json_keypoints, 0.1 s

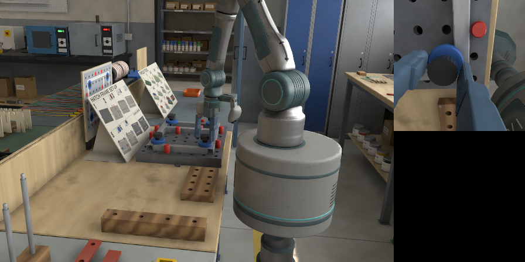R 342 -141 100, 0 1 -100, -100 0 0, 47. Base. Camera -217 1200 598, 40 -86 -31, -90 -43 2
{"arm": {"points": [341.6, -142.2, 219.9, 375.0, -141.6, 99.9, 308.5, -141.3, 99.9]}, "base": [0.0, 0.0, 0.000]}

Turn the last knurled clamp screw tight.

{"arm": {"points": [345.8, -152.0, 219.7, 374.8, -136.2, 99.7, 316.5, -168.2, 99.8]}}
